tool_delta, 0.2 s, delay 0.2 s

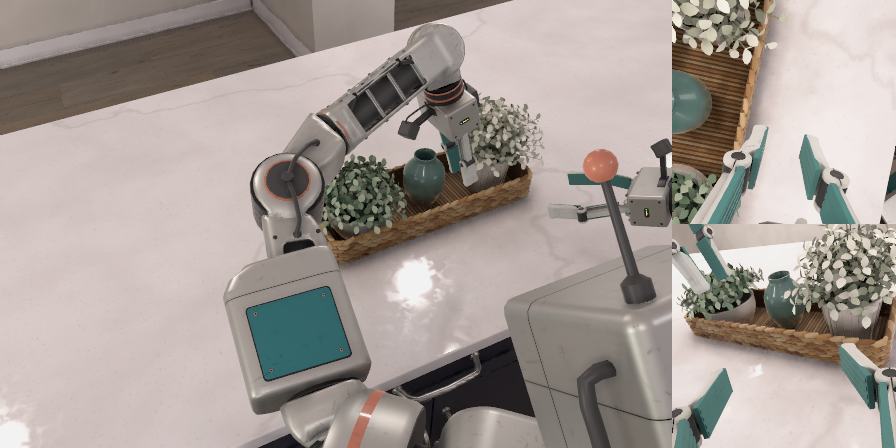R 388 801 950, -80 34 50, 54 2 84, 100. L 197 751 971, 26 96 11, 43 -1 -90, 32. Camera 943, -3 67 74, 100 4 0

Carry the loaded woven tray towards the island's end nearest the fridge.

R455500517500500500500 L487499546500500500500
